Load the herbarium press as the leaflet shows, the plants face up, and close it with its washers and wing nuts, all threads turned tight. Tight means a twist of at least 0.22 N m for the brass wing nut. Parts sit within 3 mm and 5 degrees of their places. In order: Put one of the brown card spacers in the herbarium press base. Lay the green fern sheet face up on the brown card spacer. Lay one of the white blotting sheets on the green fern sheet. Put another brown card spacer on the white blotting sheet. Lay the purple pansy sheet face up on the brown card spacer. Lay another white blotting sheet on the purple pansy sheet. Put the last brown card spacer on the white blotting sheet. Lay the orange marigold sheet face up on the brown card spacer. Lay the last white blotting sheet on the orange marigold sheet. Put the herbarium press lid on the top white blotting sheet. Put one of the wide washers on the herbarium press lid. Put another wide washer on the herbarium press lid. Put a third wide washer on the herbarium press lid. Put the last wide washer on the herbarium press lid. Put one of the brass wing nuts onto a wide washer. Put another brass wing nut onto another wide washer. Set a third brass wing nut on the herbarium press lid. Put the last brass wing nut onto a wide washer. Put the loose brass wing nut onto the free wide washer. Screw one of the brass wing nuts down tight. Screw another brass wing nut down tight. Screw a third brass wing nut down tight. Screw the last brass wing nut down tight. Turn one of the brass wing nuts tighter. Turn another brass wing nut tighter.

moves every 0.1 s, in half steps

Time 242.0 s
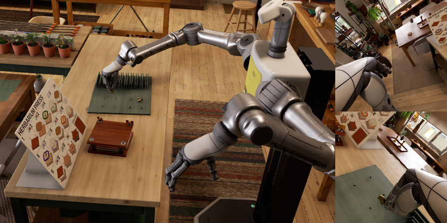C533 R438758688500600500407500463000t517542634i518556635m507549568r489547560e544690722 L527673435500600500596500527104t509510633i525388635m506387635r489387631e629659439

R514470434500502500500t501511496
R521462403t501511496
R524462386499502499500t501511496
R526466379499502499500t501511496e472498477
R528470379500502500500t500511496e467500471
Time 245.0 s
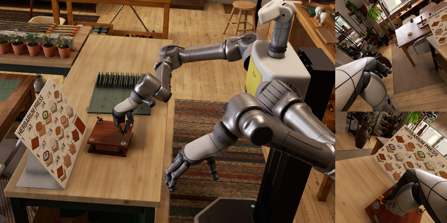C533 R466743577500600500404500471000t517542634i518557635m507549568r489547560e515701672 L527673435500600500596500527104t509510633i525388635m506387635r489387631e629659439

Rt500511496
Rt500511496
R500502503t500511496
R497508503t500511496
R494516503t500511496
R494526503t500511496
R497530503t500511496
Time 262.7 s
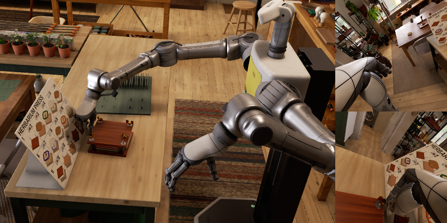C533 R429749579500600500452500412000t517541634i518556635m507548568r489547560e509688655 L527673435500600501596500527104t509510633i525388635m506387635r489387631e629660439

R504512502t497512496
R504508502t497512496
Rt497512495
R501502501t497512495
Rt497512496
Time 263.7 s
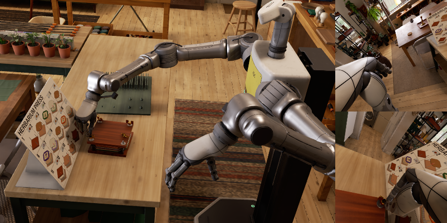C533 R429751579500600500452500412000t517541634i518556635m507548568r489547560e509690654 L527673435500600500596500527104t509510633i525388635m506387635r489387631e629660439

R504506502t497512496
R503506503t497512496
Rt497512496
Rt496513496
Rt496513496
Rt496513496
Rt498509497i502491497
Rt499503499i501497499
Rt500499500i500500499
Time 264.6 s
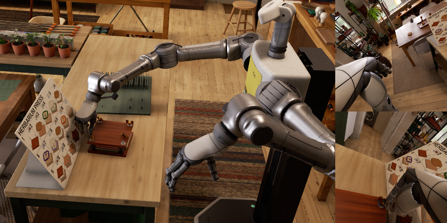C533 R429752579500600500452500412000t517541634i518556635m507548568r489547560e509690654 L527673435500600500596500527104t509510633i525388635m506387635r489387631e629660439

Ri499500500
Rt500499500i500501500
Rt500499500i500501500
Rt500497499i500503499
Rt499494500i498509500m500499503r500499503
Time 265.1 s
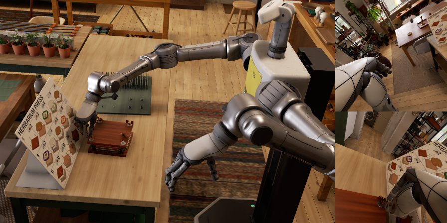C533 R429752579500600500452500412000t516538634i518559635m507548568r489547560e509690654 L527673435500600500596500527104t509510633i525388635m506387635r489387631e629660439

Rt498491500i498512500m500500505r500497507
Rt498489500i498513500m500497506r500497507
Rt498489500i499512500m500499507r500498506
Rt498489500i500512501r500499504
Rt498491500i500510501m500501504r500500503
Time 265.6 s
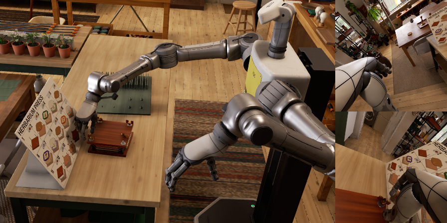C533 R429752579500600500452500412025t514521634i516579636m507546577r489543570e509690654 L527673435500600500596500527104t509510633i525388635m506387635r489387631e629660439

Rt499495500i500506500
Rm500500502
Rm500500502
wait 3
R504498502
R504494502
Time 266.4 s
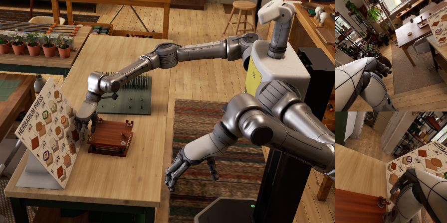C533 R429752579500600500452500412031t513518634i516583635m507547580r489544571e509690654 L527673435500600501596500527104t509510633i525388635m506387635r489387631e629660439

R503480503
R503464503500498500500
R511454503503492503500
R520454506504486507500
R528466509504480513500
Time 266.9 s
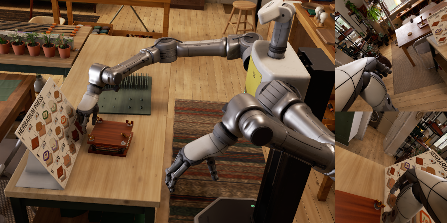C533 R431741580496600502459500409031t513518634i516583635m507547580r489544571e509686658 L527673435500600501596500527104t509510633i525388635m506387635r489387631e629660439

R538484511504472516500
R539496512505468517500
R539498512505468517500
R539498512504470518500e506496536
R539498512504470518500e510492540
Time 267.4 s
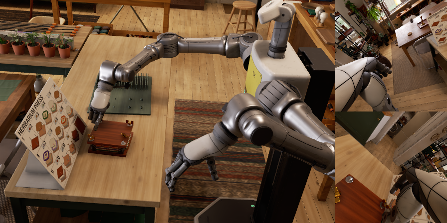C533 R440739582477597502487500401031t513518634i516583635m507547580r489544571e511685671 L527673435500600501596500527104t509510633i525388635m506387635r489387631e629659439

R541500514501468518500
R541502514500468517500
R539498515500470517500
R538498517498470518500
R538500517495468518500
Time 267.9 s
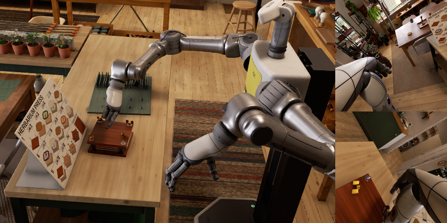C533 R449739585462592494514500401031t513518634i516583635m507547580r489544571e515686683 L527673435500600501596500527104t509510633i525388635m506387635r489387631e629660439

R539500515495468518500
R539500515495470518500
R536500515494470517500
R536502515493470515500
R536500518491470517500
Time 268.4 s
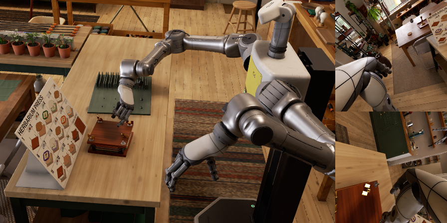C533 R460738588450583474545499411031t513518634i516583635m507547580r489544571e520689694 L527673435500600501596500527104t509510633i525388635m506387635r489387631e629660439

R538502517491468517500
R536500515490468515500
R535502516488468514500
R535506516488470514500e521520522
R529518513490474512500e517522515
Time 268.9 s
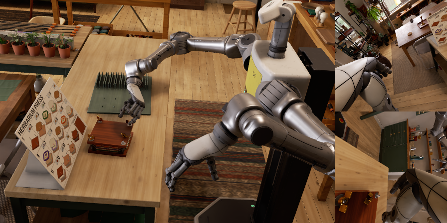C533 R469738592449571451569500427031t513518634i516583635m507547580r489544571e527695702 L527673435500600501596500527104t509510633i525388635m506387635r489387631e629659439

R522530512491480508500
R513536507496488504500
R504530504
R501518501
hold
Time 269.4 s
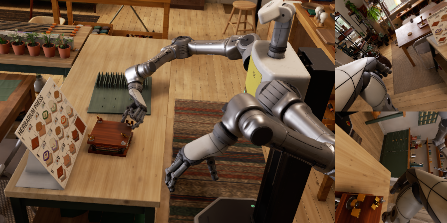C533 R471745592451568446574500433031t513518634i516583635m507547580r489544571e530701703 L527673435500600501596500527104t509510633i525388635m506387635r489387631e629660439

hold
hold
R499508499499500499500
R495516491
R490526487497498497500
R488530484497498497500
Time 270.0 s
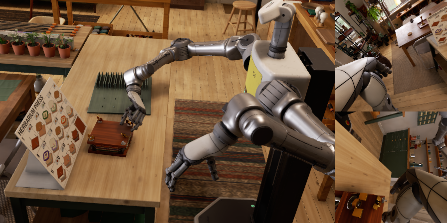C533 R470748590452568445574498433031t513518634i516583635m507547580r489544571e529704700 L527673435500600500596500527104t509510633i525388635m506387635r489387631e629660439

R489530486497498497500
R493528490497500497500
R497524497
R500518500
R500512500
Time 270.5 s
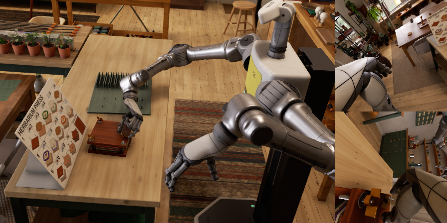C533 R468755588454568443575495434031t513518634i516583635m507547580r489544571e528709695 L527673435500600500596500527104t509510633i525388635m506387635r489387631e629660439

R500510500
hold
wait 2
R501502501t500502500i500499500
R501504501t501505500i500495500
hold
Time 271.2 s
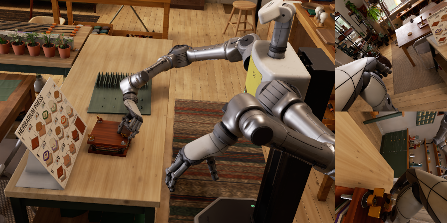C533 R467756587454568443575495434029t513519634i516582635m507547580r489544571e528710695 L527673435500600500596500527104t509510633i525388635m506387635r489387631e629660439

Rt501505500i500495500
Rt501505500i500495500
Rt501505500
Rt501506500i500495500
Rt501506500i500495500
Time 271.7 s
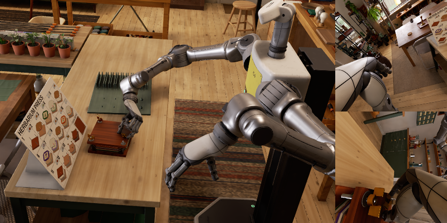C533 R467756587454568443575496434024t514521635i516575635m507547580r489544571e528710695 L527673435500600500596500527104t509510633i525388635m506387635r489387631e629660439

Rt501507500i500495500
Rt501507499i500495500
Ri500497499
Rt501511498i501493498m500500498r500500498
R504502502t502516496i502488496m500500496r500500497
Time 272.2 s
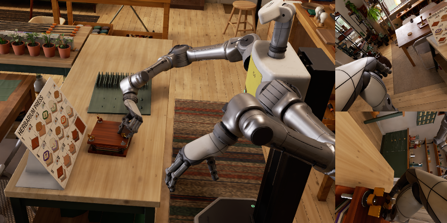C533 R467756587454568444575496434020t514523635i516571635m507547580r489544571e528710695 L527673435500600500596500527104t509510633i525388635m506387635r489387631e629660439

R504498502t502516497r500500497e496490498
R503492500t501516497i501488497m500500497r500500497
R501486501t501513497i501489497m500500497r500500497
R503480503t501508499i501493499m500500497r500500497
R501474501t500507499i501493499m500500497r500501497
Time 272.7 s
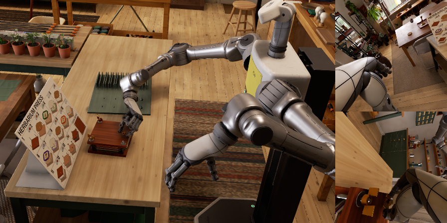C533 R467753587454568443575495434019t514525634i516572635m507547574r489544565e527707696 L527673435500600500596500527104t509510633i525388635m506387635r489387631e629659439

R503470500t500507499m500500497
R501470501t500507499m500501498
R501474501t500507498r500501499
R503478503
R503488503
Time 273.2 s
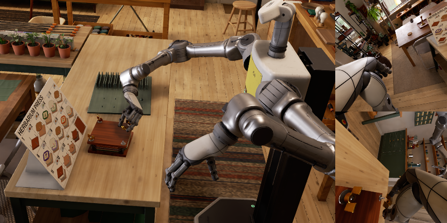C533 R467746587454568443575495434020t514524634i516572636m507548571r489545563e527704697 L527673435500600501596500527104t509510633i525388635m506387635r489387631e629659439

hold
R501500501
Rt500507499r500500501
hold
R501500501504504496500
R500500500509510492500
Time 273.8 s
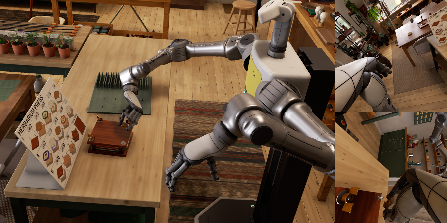C533 R467745587454571446573495432020t514524634i516572636m507548571r489546564e526703697 L527673435500600500596500527104t509510633i525388635m506387635r489387631e629659439

R499498499513518488500e482464492
R499498496517522483500
R499496496517524481500t500507499
R497496497518524478500t500507499
R496498498516524476500t500507499
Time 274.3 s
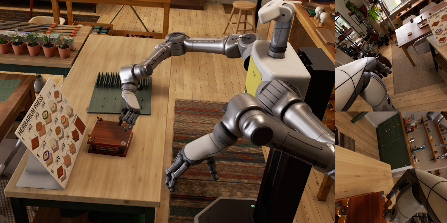C533 R466745587459586468556496417020t514524634i516572636m507548571r489546564e521693694 L527673435500600500596500527104t509510633i525388635m506387635r489387631e629659439

R494498497515524478500t500508499
R494498497515524478500t500508499
R497498497513524476500t500507499e482466476
R496498498510524476500t500507499
R496498498509524475500t500507499
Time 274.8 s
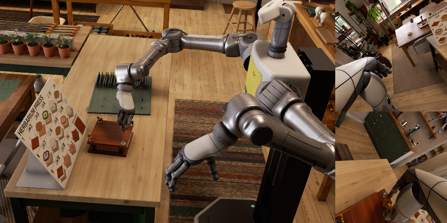C533 R465745587475596487535496406020t514524634i516572636m507548571r489546564e517685687 L527673435500600500596500527104t509510633i525388635m506387635r489387631e629659439

R494500500509524475500t500507499
R493498498509524475500t500507499
R494500497508524473500t500507499
R494500500506524475500t500507499
R494500500503524475500t500507499
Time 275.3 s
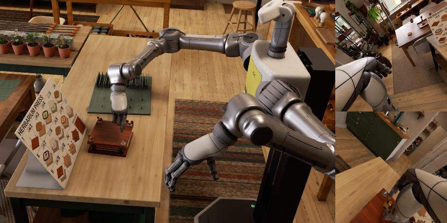C533 R464744586496600497514497401020t514524634i516572636m507548571r489546564e513683680 L527673435500600500596500527104t509510633i525388635m506387635r489387631e629659439

R493500501502524473500t500507499
R493500501502524473500t500507499i501493498
R493500501501524475500t500507499
R494500503499524473500t500508499
R494502503499524473500t500508499e493500479
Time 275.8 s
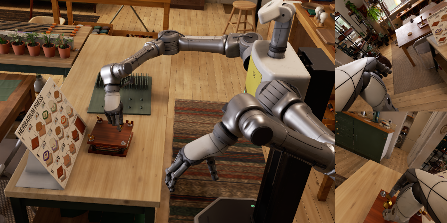C533 R462744586524597496487499401020t514524634i517572635m507548571r489546564e512683676 L527673435500600500596500527104t509510633i525388635m506387635r489387631e629659439

R494502503496524473500t500508499
R493502504495524474500t500508499
R494504506494524476500t500508499
R496502504492524474500t500508499
R496502504492524474500t500508499
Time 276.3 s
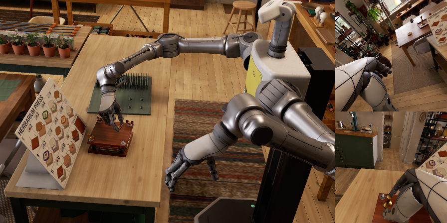C533 R461744586545588483465500406020t514524635i517572635m507548571r489546564e512686674 L527673435500600500596500527104t509510633i525388635m506387635r489387631e629659440

R494504506491524476500t500508499
R494504506489524474500t500508498
R496504504488524476500t500508498e501514501
R497506506486524477500t500507498
R497510506486524477500t500507499
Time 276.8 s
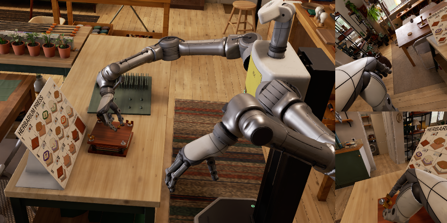C533 R460745586557574464446501416020t514524634i517572635m507548571r489546564e513691676 L527673435500600501596500527104t509510633i525388635m506387635r489387631e629659439

R497518506486520480500t500507499
R498528504488518484500t500507499
R501536501492512488500t500508499
R501540501t500508499
R501532501t500508499
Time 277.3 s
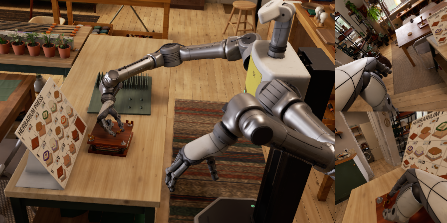C533 R459752586561562451436502423020t514524634i517572635m507548571r489546564e515700675 L527673435500600500596500527104t509510633i525388635m506387635r489387631e629659439

R503524503t500507499
R504516502t500507499
R501510501t500508499
Rt500508499
Rt500509498i501492498r500500499
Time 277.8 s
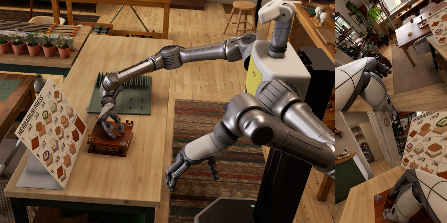C533 R459755586561562451436502423020t514524635i517572635m507548571r489546564e516702674 L527673435500600500596500527104t509510633i525388635m506387635r489387631e629659439

Rt500510498i501490498m500500499
Rt500512498i501489498m500501498r500501498
R503504503t500509498i501492498
Rt500503499i500497499m500500501r500500501
Rt500499500i500501500
hold
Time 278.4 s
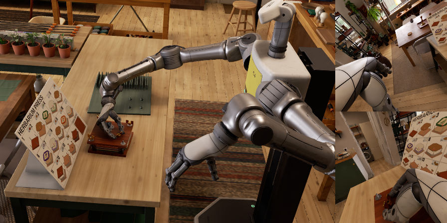C533 R459755586561562451436502423021t514524634i516573635m507548571r489546563e516702674 L527673435500600501596500527104t509510633i525388635m506387635r489387631e629659439

Rt500499500i501501500
Rt500498500
Rt499496500i500503499
Rt499492500i500508499m500499503r500499502
Rt498491500i499508500m500499505r500498505
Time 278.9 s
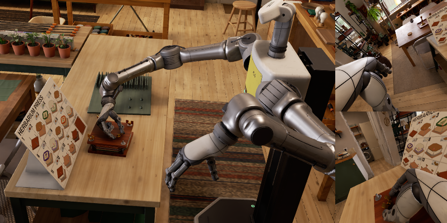C533 R459755586561562451436502423023t514523634i517576635m507548571r489546563e516702674 L527673435500600500596500527104t509510633i525388635m506387635r489387631e629659439

Rt499491500m500500506r500499505
Rt499492500m500500505r500499505
Rm500500504
hold
Rr500500501
hold
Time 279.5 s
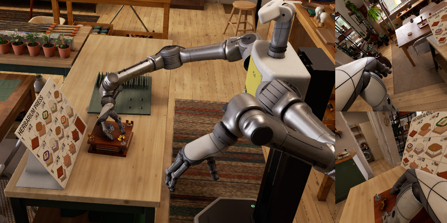C533 R459755586561562451436502423031t513517633i516583635m507547580r489544571e516702674 L527673435500600501596500527104t509510633i525388635m506387635r489387631e629659439

R501500504t499495501e497492497
R501494504e496488498
R500484506e496486501
R497474506t500502500
R494464508t501506500
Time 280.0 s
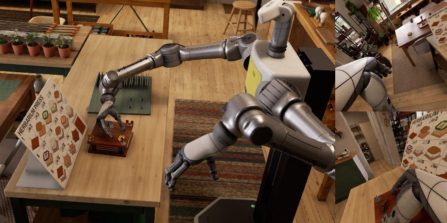C533 R458753586561562451436502423036t512513634i516583635m507547580r489544571e515699675 L527673435500600500596500527104t509510633i525388635m506387635r489387631e629659439

R491460511
R491464511
R494474508
R500486506
hold
